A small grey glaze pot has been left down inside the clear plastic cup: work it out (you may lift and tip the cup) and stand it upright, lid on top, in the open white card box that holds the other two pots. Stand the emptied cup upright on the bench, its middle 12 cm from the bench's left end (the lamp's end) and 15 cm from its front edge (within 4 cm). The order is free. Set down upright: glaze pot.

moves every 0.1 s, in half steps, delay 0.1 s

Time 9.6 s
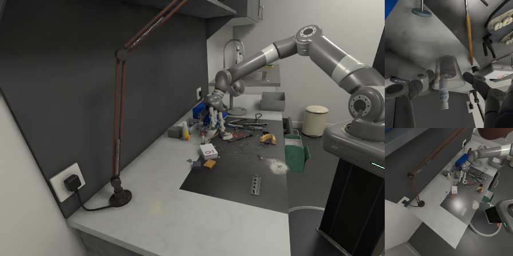C525 R505602476453579461548486413058t500458676i530625657m500539678r470625657e626509481

Rt500503499i500498501m500495499r500498501
Rt500506499i500493506m500490498r500493506
Rt500508498i500493506m500487497r500493506
R500488500i500492506m500489498r500492506
R500468500t500509498i500492506m500489498r500492506
R500448500i500492506r500492506
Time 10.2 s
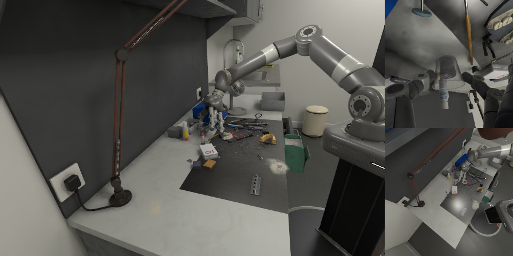C525 R505601476453579461548486413054t500459676i530617663m500537677r470617663e626509481

R500432500t500508499i500492505m500489498r500492505
R500426500t500508499i500492505m500489498r500492505
R500428498i500492505r500492505
R500448498i500492505r500492505
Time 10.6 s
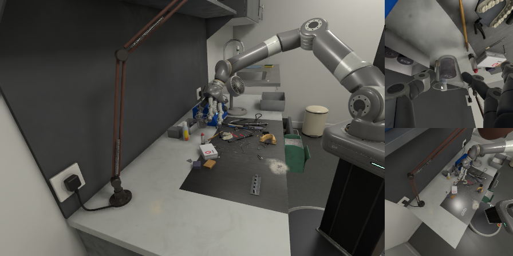C525 R505588476453579462547486413051t500461675i530607670m500536677r470607670e628502477

R500476500i500492504r500491504
hold
Ri500496502r500495502
Ri500497501
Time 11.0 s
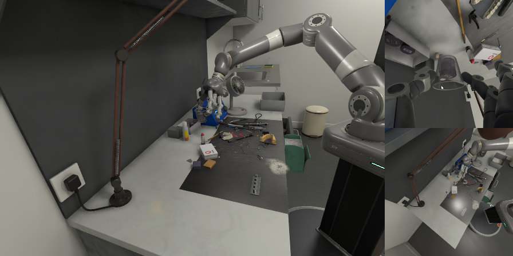C525 R505581476453579462548486413051t500461675i530598675m500535677r470597675e629499475

R498500490500504500500
R496500476502512498500
R493498461501522496500
R489496445501528494500
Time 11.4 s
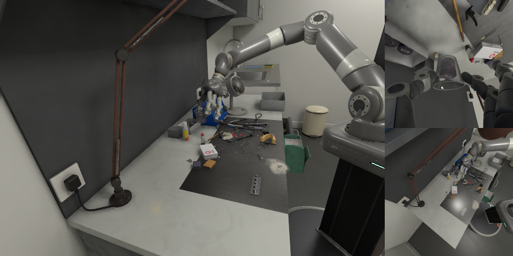C525 R504581473451580465542486410051t500461675i530595676m500535677r470595676e629497473

R487498437503532493500
R487498433503534491500
R489498433503536491500
R487498433501536492500
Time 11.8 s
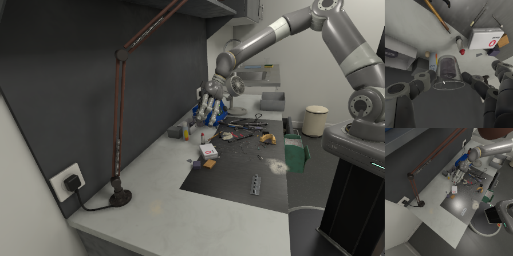C525 R501581459449583478517485403051t500461675i530595676m500535677r470595676e626485461

R487498433501534492500
R487498433501534492500
R487496433499536492500
R486496431499536492500e468474418
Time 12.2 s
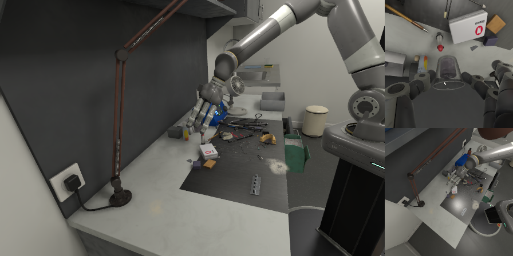C525 R498581445450586492490485402051t500461675i530595676m500535677r470595676e619473442

R487498433499534492500e473484434
R485498438499532492500e474490441
R486498440499534492500
R485498436497534492500
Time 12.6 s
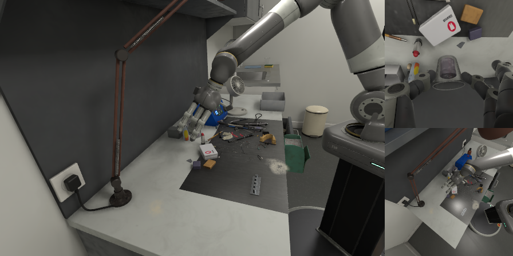C525 R495580431454589503464484408051t500461675i530595676m500535677r470595676e613469426

R484502430494534491500
R484504428492534487500
R483510424491532485500
R483514422489530484500
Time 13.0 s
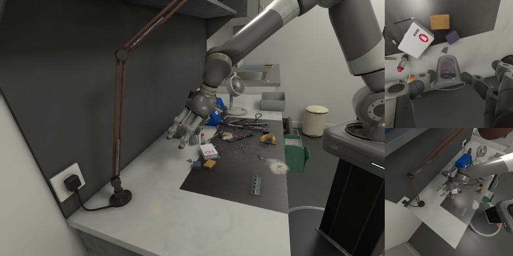C525 R492581416463593509440484421051t500461675i530595676m500535677r470595676e605470416

R483516422485528484500
R483518422483528485500
R483518422484528487500
R483518420482528487500
